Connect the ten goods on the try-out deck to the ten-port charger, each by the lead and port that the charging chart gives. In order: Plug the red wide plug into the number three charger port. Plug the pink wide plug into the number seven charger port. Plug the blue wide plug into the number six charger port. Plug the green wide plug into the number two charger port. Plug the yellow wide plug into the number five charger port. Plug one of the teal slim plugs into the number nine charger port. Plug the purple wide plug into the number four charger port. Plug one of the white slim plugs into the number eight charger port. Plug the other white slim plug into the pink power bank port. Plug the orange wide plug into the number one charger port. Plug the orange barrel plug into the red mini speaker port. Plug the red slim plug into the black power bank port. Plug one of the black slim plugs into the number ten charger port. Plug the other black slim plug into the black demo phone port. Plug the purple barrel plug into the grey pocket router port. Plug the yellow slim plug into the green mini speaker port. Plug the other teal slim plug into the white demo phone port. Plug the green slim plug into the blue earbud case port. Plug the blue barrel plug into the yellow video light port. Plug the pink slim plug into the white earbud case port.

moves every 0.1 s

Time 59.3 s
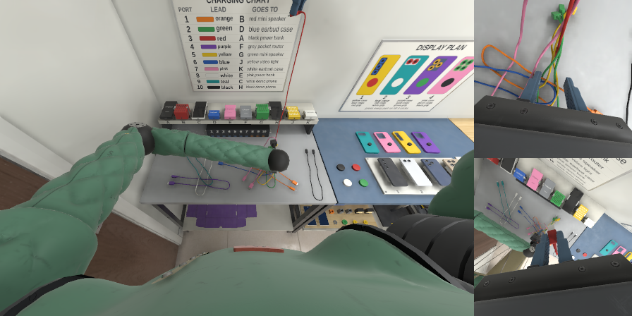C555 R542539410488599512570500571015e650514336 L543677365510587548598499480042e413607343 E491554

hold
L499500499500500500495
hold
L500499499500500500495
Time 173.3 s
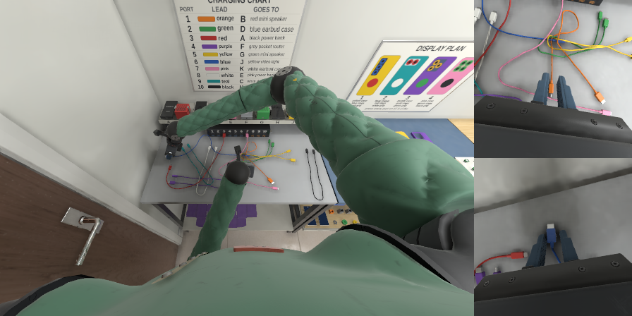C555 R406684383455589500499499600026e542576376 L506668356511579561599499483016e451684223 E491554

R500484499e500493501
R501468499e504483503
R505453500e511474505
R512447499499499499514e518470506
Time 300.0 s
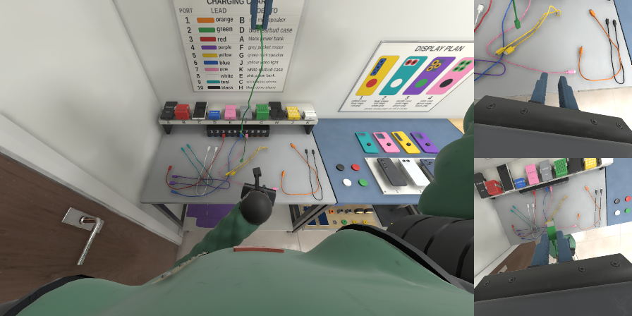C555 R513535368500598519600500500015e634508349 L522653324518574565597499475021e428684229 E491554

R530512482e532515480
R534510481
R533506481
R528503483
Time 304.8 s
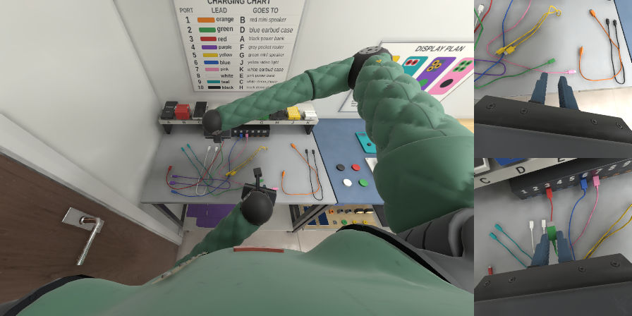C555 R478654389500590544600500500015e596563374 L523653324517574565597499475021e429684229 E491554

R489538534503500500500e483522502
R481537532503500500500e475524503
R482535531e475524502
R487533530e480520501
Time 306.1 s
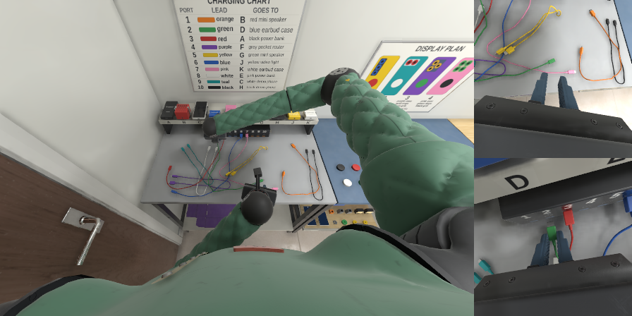C555 R471680411500588547600500500015e584576375 L523653324517574565597499475021e429684229 E491554

R500499500
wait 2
R499499499
hold
R499499501
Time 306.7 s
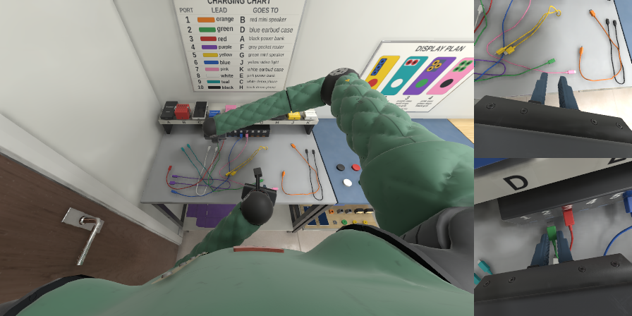C555 R471680412500588547600500500015e584577375 L523653324517574565597499475021e429684229 E491554

R499498505501500500500
R499498507
R499498507
R499499506
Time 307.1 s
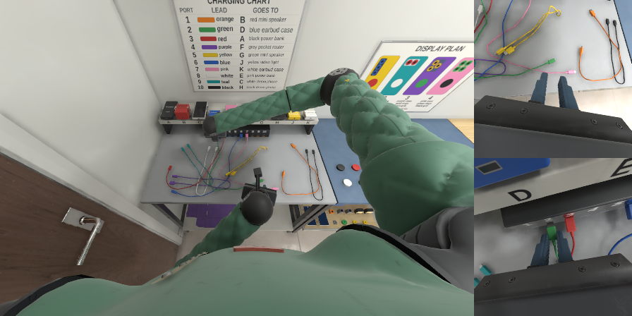C555 R471680415500588548600500500015e583577375 L523653324517574565597499475021e429684229 E491554

R500499507e496499501
R500499508501499500500
R499499509
R499499508
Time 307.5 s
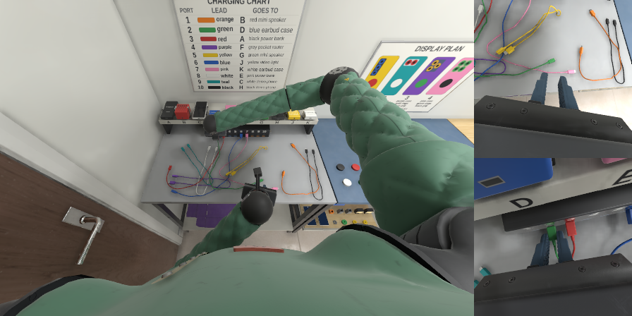C555 R471680417500588547600500501015e583576376 L523653324517574565597499475021e429684230 E491554

hold
R499499502
R499499499
R499499497
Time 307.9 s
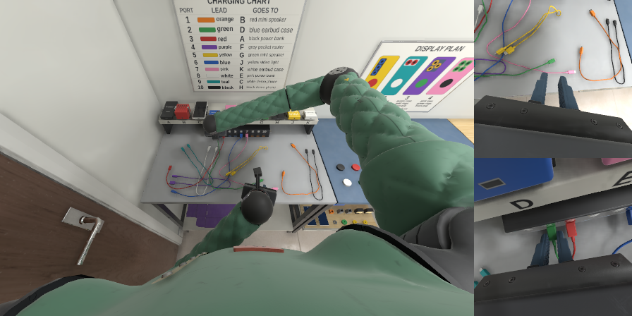C555 R471680417500588548600500501015e583576375 L523653324517574565597499475021e429684229 E491554

hold
hold
hold
R499499497499500500510
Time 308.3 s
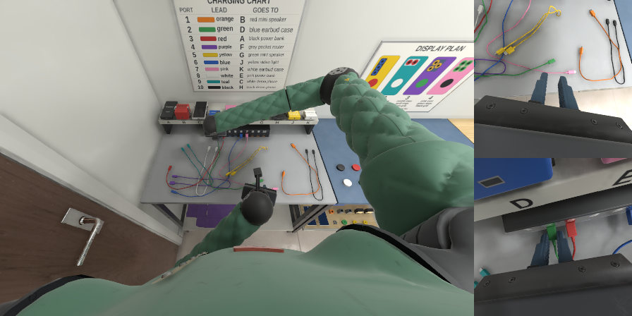C555 R471680416500587549600500501015e583576375 L523653324517574565597499475021e429684229 E491554

hold
hold
R500498499
R500491493
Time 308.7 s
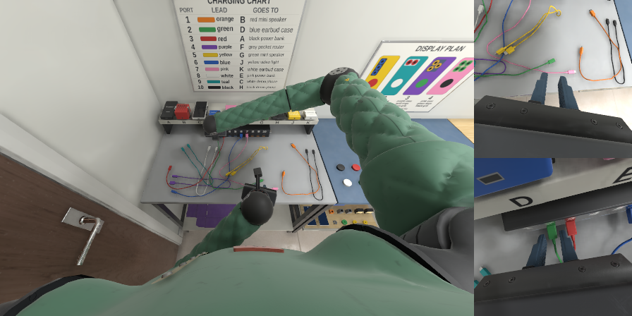C555 R471680416500588548600500501025e583576375 L523653324517574565597499475021e429684229 E491554

R500479481e504491501
R500473469500490500500e513484500
R500474460500474500500e525478498
R505479457500463500500e532474496
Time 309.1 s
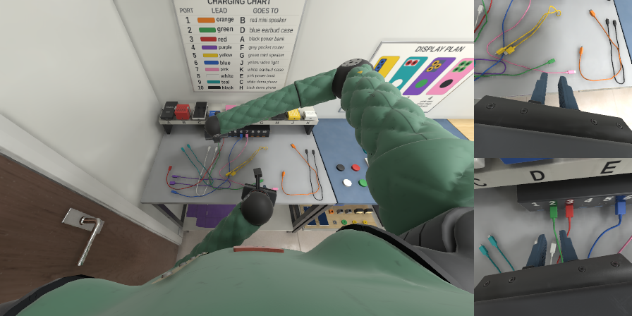C555 R471670402488588547597500525025e590570375 L523653324517574565597499475021e429684229 E491554

R511488460500459500500e537476493
R515495466500459500500e535475492
R516499469499459500500e531473492
R516500471499458500500e522467494
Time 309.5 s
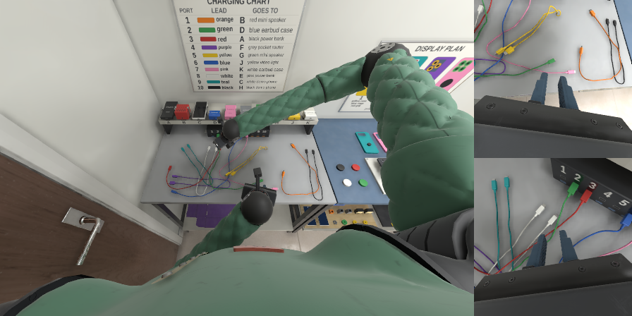C555 R477669388464588532566500575025e604558372 L523653324517574565597499475021e429684229 E491554

R517500472499458500500e511457497 Le500500502
R517499474499460500500e496447501
R515500476500463500500e476439506 Le501501504
R514500479500468499500e454432509
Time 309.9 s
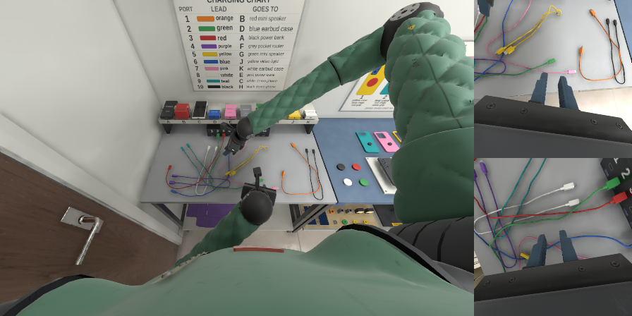C555 R484669378453588508516500599025e604539371 L522652324517574565597499475021e428685229 E491554

R512498484500474499500e452440507
R509500488500481499500e471469503
R509500489500484500500e487486501
R509500488499485500500e501500500
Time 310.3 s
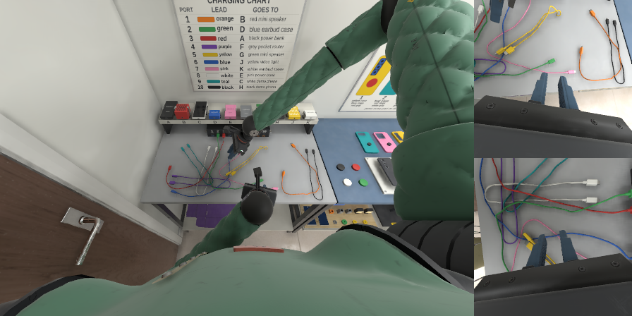C555 R489669374452588494488500599025e596524372 L523652324517574565597499475021e429684229 E491554

R506500488500485499500e519520498 L500499499
R508501482500481499500e548549491
R513502477500475500500e563568484
R517504476500472500500e555569481 Le500501503
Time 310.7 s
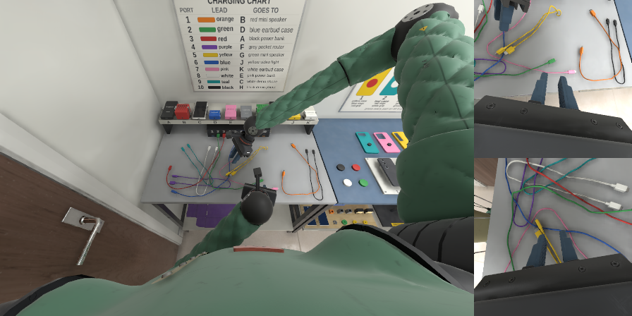C555 R494670366457588480458500591025e611538369 L523653324517574565597499475021e429684229 E491554

R516509479500473500500e539563483
R511514483500478500500e521552488
R504511489500487500500e509531494
R500504496500495500500e502514498
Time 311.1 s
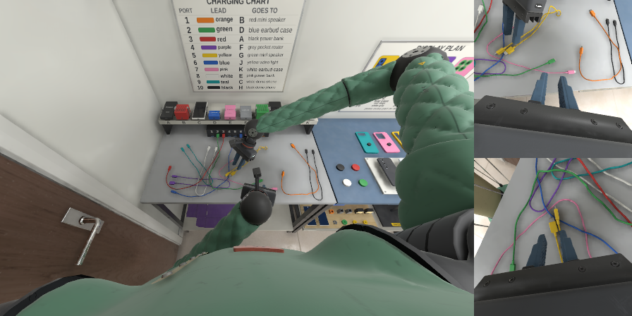C555 R498675361464588469435500576025e622557364 L522653324517574565597499475021e428684229 E491554

hold
hold
hold
hold
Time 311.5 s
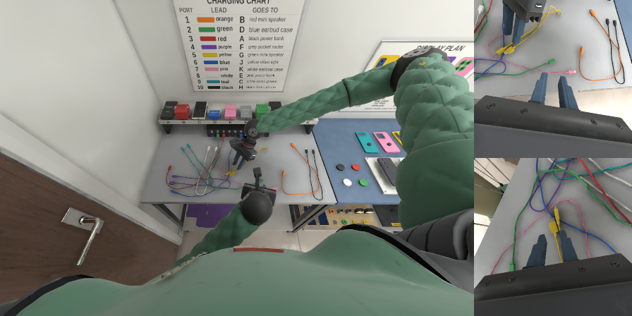C555 R498675361464588469435500576025e622558364 L522653324517574565597499475021e428684229 E491554

R505506499501499500497
R510513500501497500497
R510516500
R506515500
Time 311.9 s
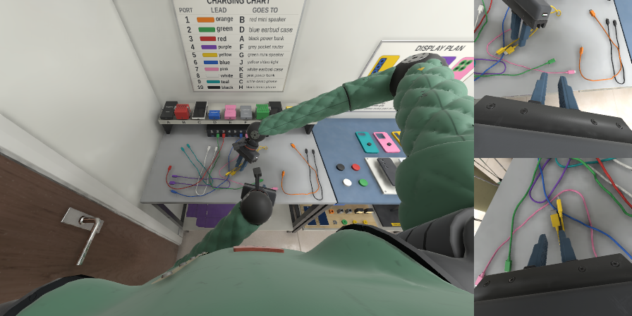C555 R502680361465588469433500574022e624561363 L522653324517574565597499475021e428684229 E491554

R502513500500499500500
R500509500
R497504501e494503503
R495501503
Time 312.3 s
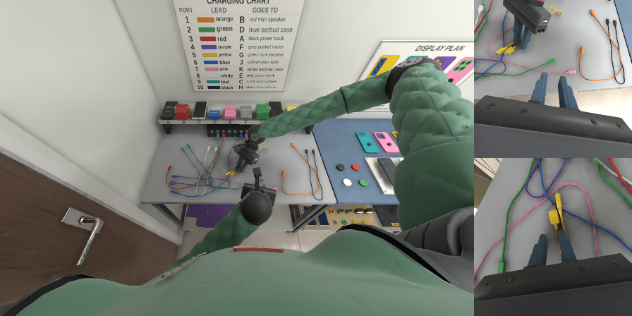C555 R501684362465588468432500574022e623564363 L522653324517574565597499475021e428684229 E491554

R494500504
R495501503
R494501498
R493501493
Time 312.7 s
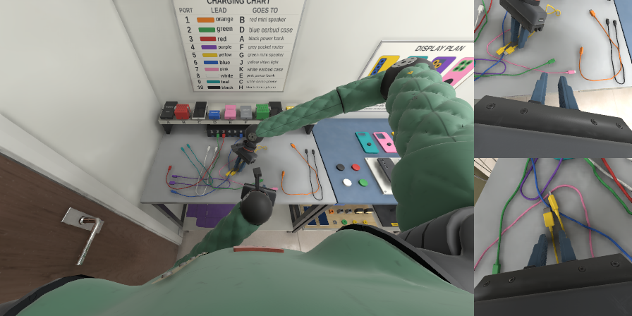C555 R499685363465588468433500574022e620564364 L522653324517574565597499475021e428684229 E491554

R492500490
R491500490
R490500490
R491500491
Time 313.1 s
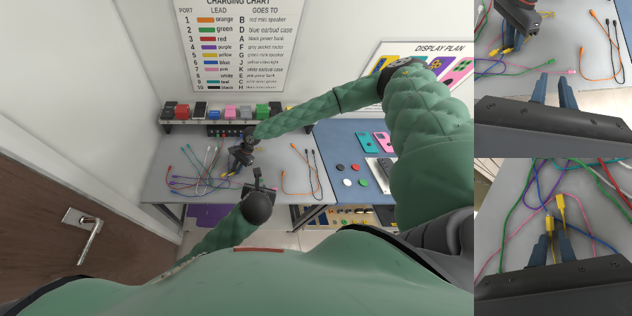C555 R496685359465588469433499574022e618565365 L522653324517574565597499475021e428684229 E491554

R494500494
hold
hold
R499500498500500500478
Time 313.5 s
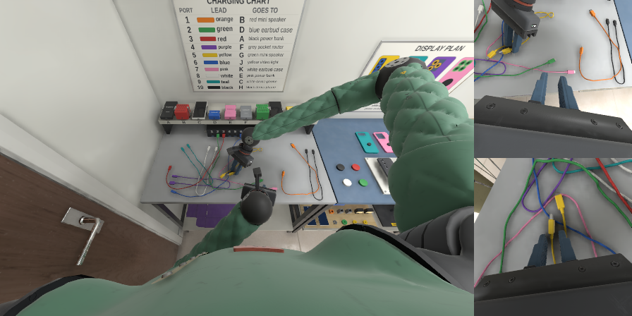C555 R495685359465588469433499574022e617565366 L522653324517574565597499475021e428684229 E491554

hold
hold
hold
hold
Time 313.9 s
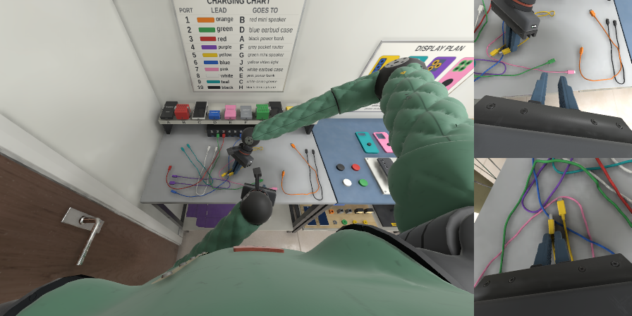C555 R495685359465588469433499574008e617565366 L522653324517574565597499475021e428684229 E491554

hold
hold
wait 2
R499491498
R500482498e500489501
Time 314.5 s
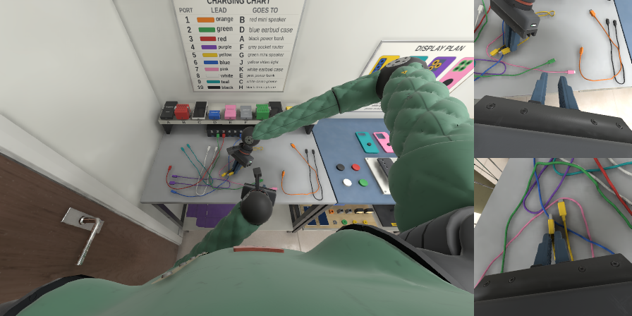C555 R495683358465588469433499574008e617564365 L522653324517574565597499475021e428684229 E491554

R500471500e503483500
R501464501500500499500
R504455504501499498500
R506451507502498498500e512472495
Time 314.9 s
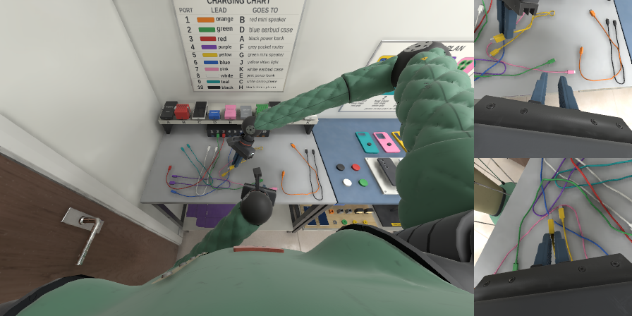C555 R496667360466589470432500573008e621555364 L522653324517574565597499475021e428684229 E491554

R508446510503498497500e510466495 Le501499503
R509446511504497495500e507466495
R510445512505496494500e507464494
R511447512505496494500e507465493
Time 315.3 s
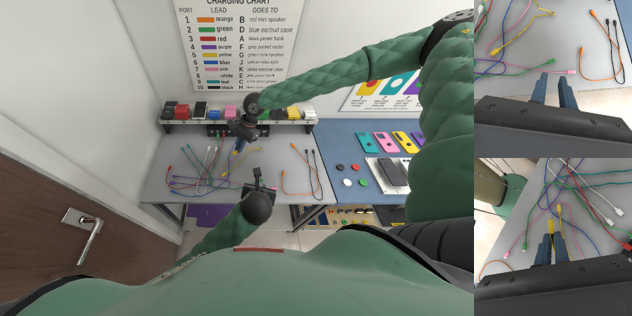C555 R501645365474593474429499570008e625539362 L522653324517574565597499475021e428684229 E491554

R511446513506496494500e506465492
R511446513507496493500e504465492
R510446512507495493500e502466492
R508445512507495493500e501466492
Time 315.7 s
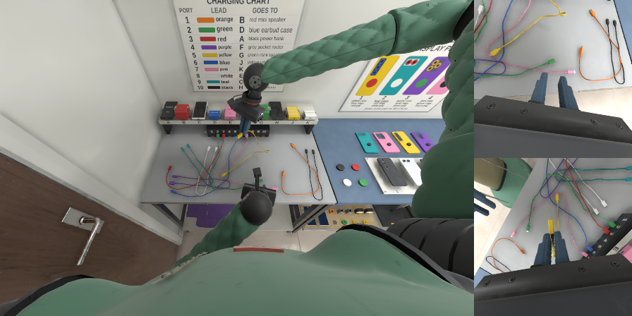C555 R506622371484597482424499565008e628523358 L522653324517574565597499475021e428684229 E491554

R508445511507495493500e500467491
R507446510507495493500e500466490
R506444509508495493500e498468490
R504443509508495493500e498468490
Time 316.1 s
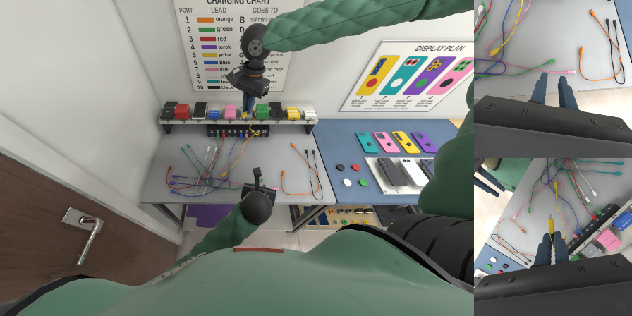C555 R509599376494600493420500560008e629508353 L522653324517574565597499475021e428684229 E491554

R504444508508495494500e497470489
R503444507508496494500e497471489
R502444507508496495500e497472488
R502444507507496495500e497473488
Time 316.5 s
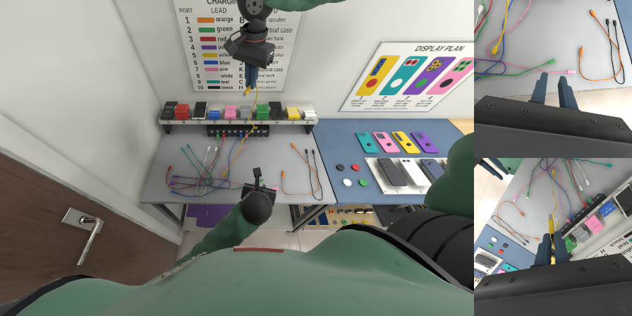C555 R510575380502600504416499554008e628494347 L522653324517574565597499475021e428684229 E491554

R503445507506496495500e497477489
R502448507506497496500e497480490
R502452506505497497500e498482490
R502457505504498497500e498485491
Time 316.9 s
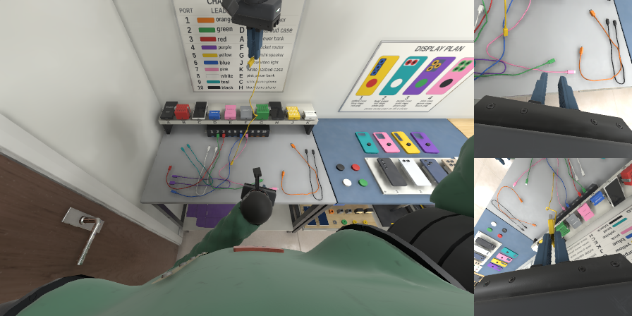C555 R512555383506599512414499550008e628484341 L522653324517574565597499475021e428684229 E491554

R502462504503499498500e498489493
R501467503e498491495
R500473503e498493497
R500477502
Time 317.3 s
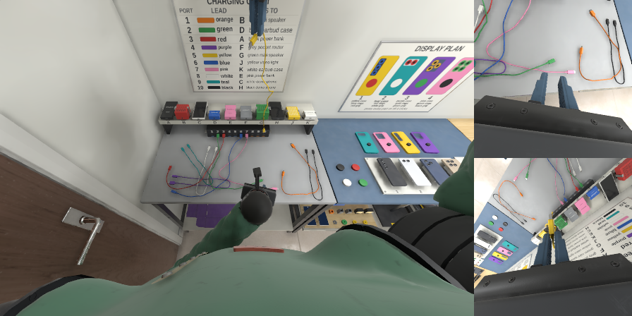C555 R513542385507599514413500550008e627479338 L522653324517574565597499475021e428684229 E491554

R499486500
hold
hold
hold
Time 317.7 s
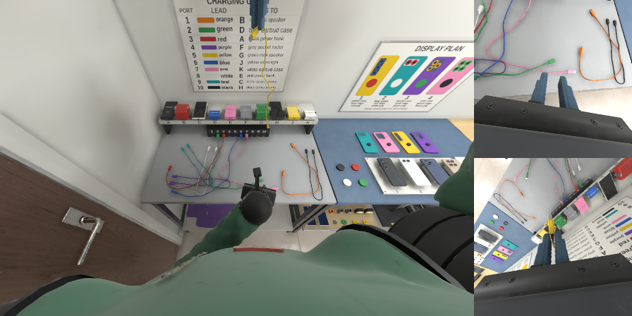C555 R513540385507599514413499550008e627478337 L522653324517574565597499475021e428684229 E491554

hold
hold
hold
hold
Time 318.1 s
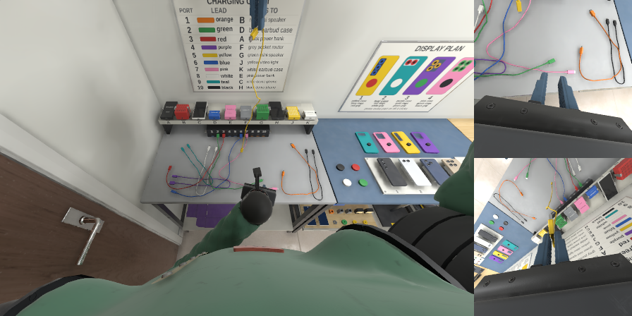C555 R513540385507599514413500550008e627478337 L522653324517574565597499475021e428684229 E491554

hold
hold
R499498498
hold
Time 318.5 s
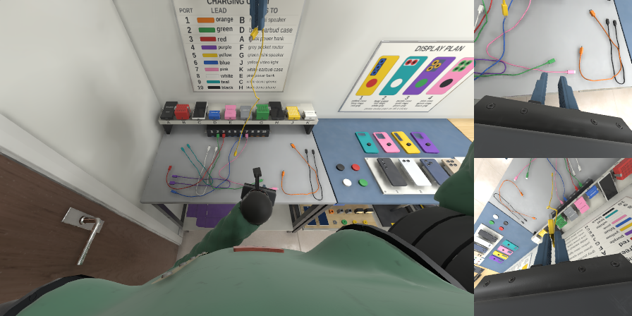C555 R513540385507599514413500550008e627478337 L522653324517574565597499475021e428684229 E491554

hold
hold
hold
hold
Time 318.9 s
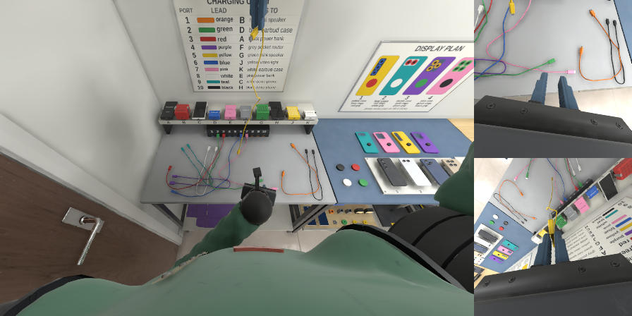C555 R513540385507599514413500550008e627478337 L522653324517574565597499475021e428684229 E491554

hold
hold
hold
hold
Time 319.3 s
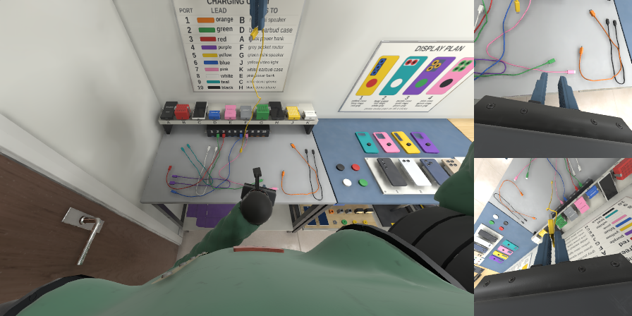C555 R513540385507599514413500550008e627478337 L522653324517574565597499475021e428684229 E491554

hold
hold
hold
hold
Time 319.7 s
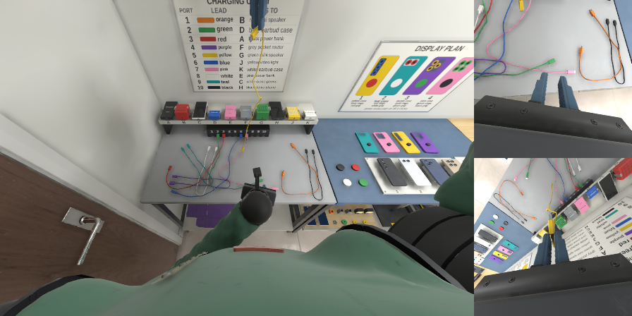C555 R513540385507599514413500550008e627478337 L522653324517574565597499475021e428684229 E491554

hold
hold
hold
hold
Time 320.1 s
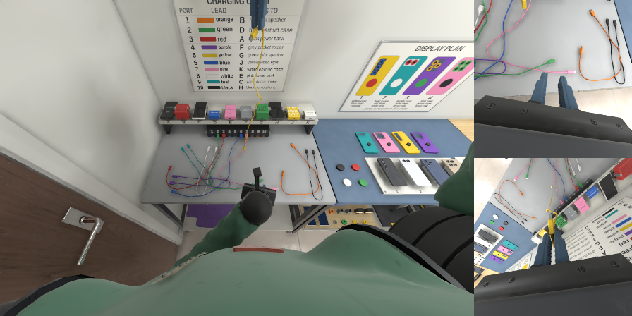C555 R513540385507599514413500550008e627478337 L522653324517574565597499475021e428684229 E491554

hold
hold
hold
hold
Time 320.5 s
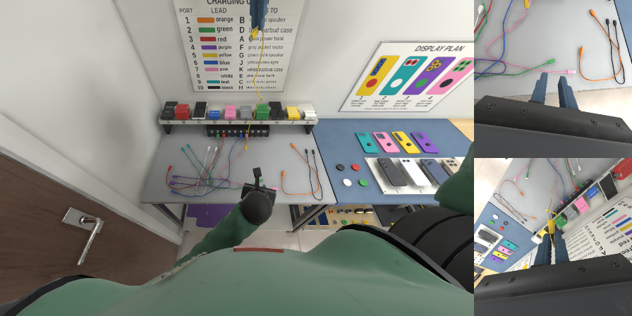C555 R513540385507599514413500550008e627478337 L522653324517574565597499475021e428684229 E491554

hold
hold
hold
hold
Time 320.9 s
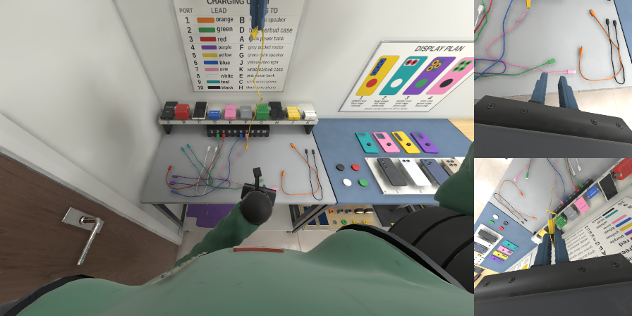C555 R513540385507599514413500550008e627478337 L522653324517574565597499475021e428684229 E491554

hold
hold
hold
hold
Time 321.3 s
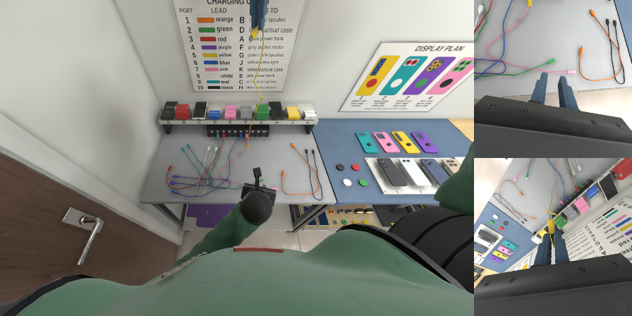C555 R513540385507599514413500550008e627478337 L522653324517574565597499475021e428684229 E491554

hold
hold
hold
hold
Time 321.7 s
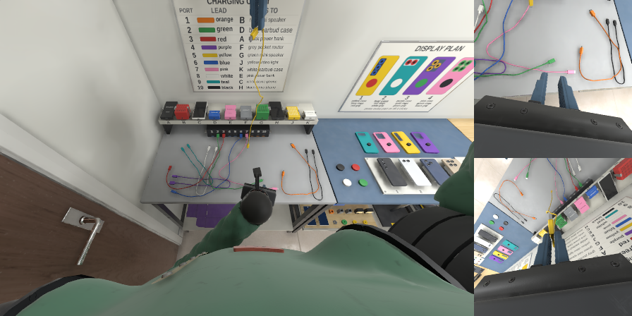C555 R513540385507599514413500550008e627478337 L522653324517574565597499475021e428684229 E491554

hold
hold
hold
hold
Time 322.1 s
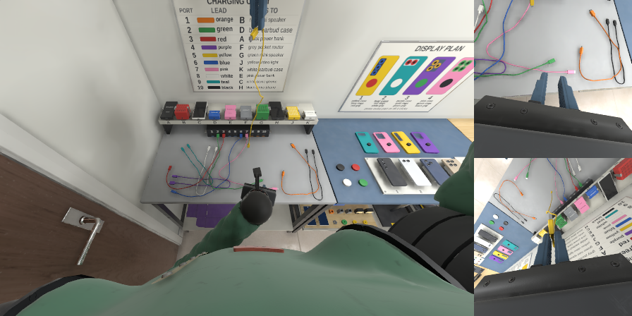C555 R513540385507599514413500550008e627478337 L522653324517574565597499475021e428684229 E491554

hold
hold
hold
hold
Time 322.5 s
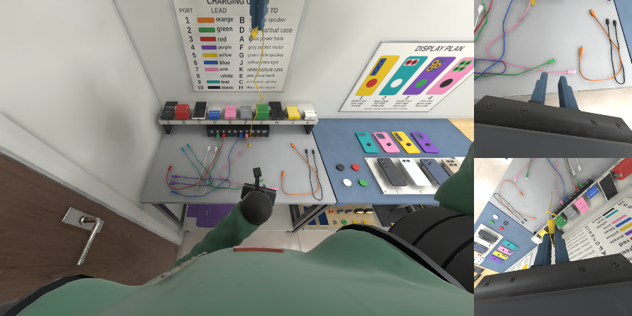C555 R513540385507599514413500550008e627478337 L522653324517574565597499475021e428684229 E491554

hold
hold
hold
hold
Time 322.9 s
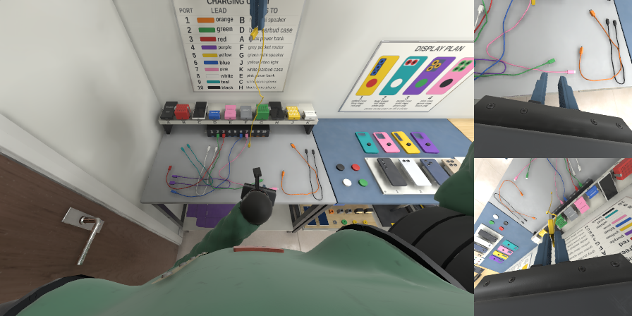C555 R513540385507599514413500550008e627478337 L522653324517574565597499475021e428684229 E491554

hold
hold
hold
hold
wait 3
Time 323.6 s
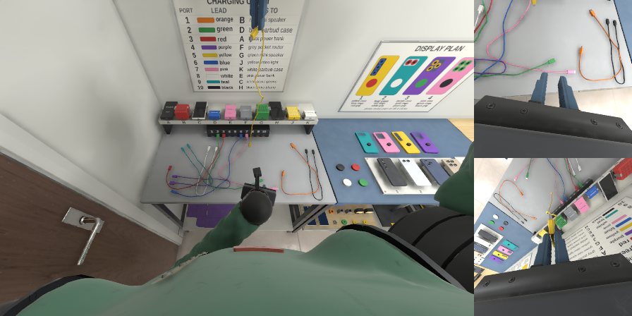C555 R513540385507599514413500550008e627478337 L522653324517574565597499475021e428684229 E491554

L502486510497505501500
L504472522494510503500
R499499499 L506461528494515502500
L504457528495518500500
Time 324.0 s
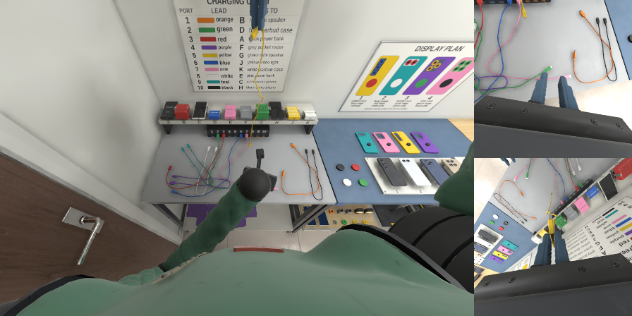C555 R513540385507599514413500550008e627478337 L524641333525579556591500459021e435683244 E491554

L501451529499520494500
L498445531505520488500
L497442534513513481500
L497437538519506475500
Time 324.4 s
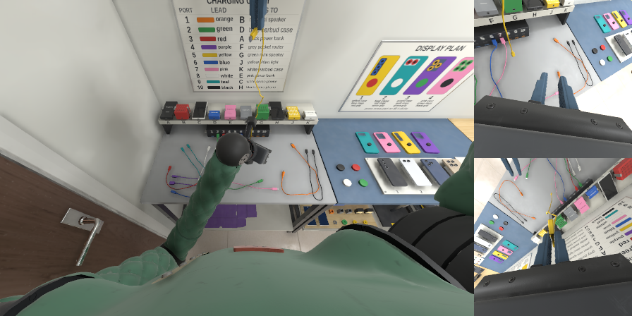C555 R513540384507599514413500550008e627478337 L524618348553565555578489438021e436679261 E491554

L498434536523501474500
L498429535526499474500
L495428532527497476500e507499504
L489427529528495479500e510499505
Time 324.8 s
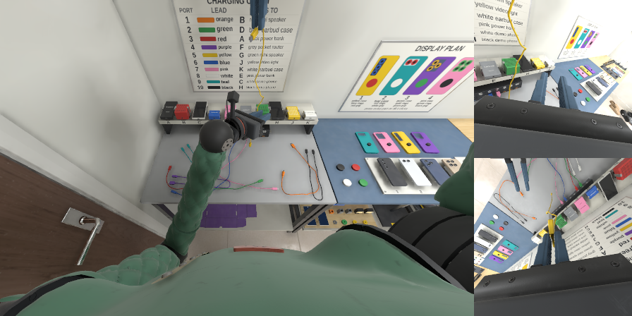C555 R513540385507599514413499550008e628478337 L522589362567520571574485434021e438678264 E491554

L484429523528494482500e509498507
L479430519529492483500
L475438514527490486500
L472443510525489488500
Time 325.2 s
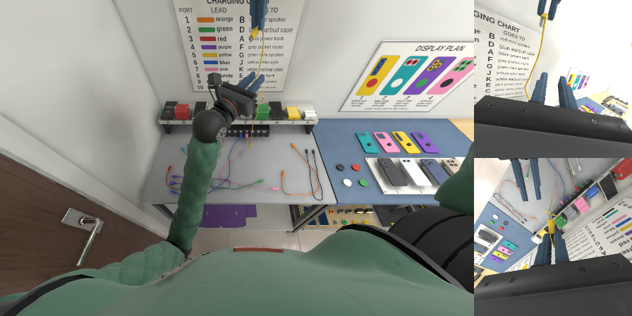C555 R513540385507599514413500550008e628478337 L513561371558476578579494439021e442677267 E491554

L472448504523488490500
L474455500521487492500
L484473498513491495500
hold
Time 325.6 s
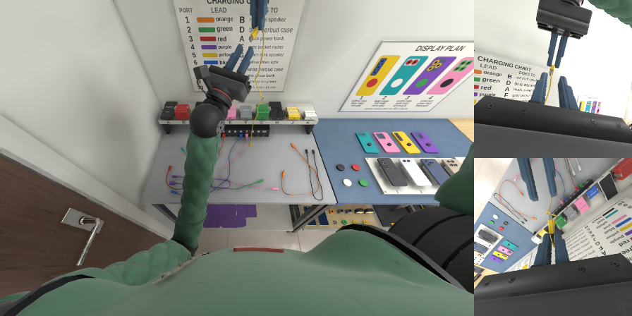C555 R513540385507599514413499550008e627478337 L505546371544454577587500450021e448677268 E491554

hold
L499499498500500500500
hold
hold
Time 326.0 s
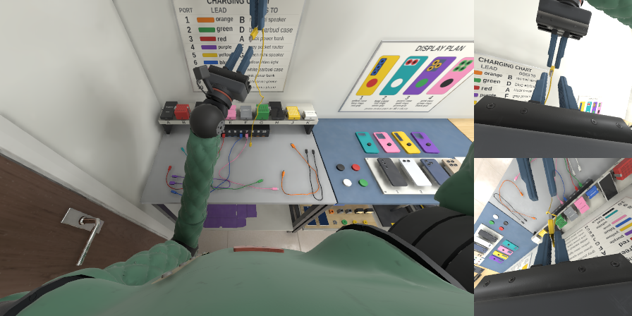C555 R513540385507599514413500550008e627478337 L505546371544454577587500450021e448677268 E491554

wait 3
L499499498
hold
L499499498
hold
hold
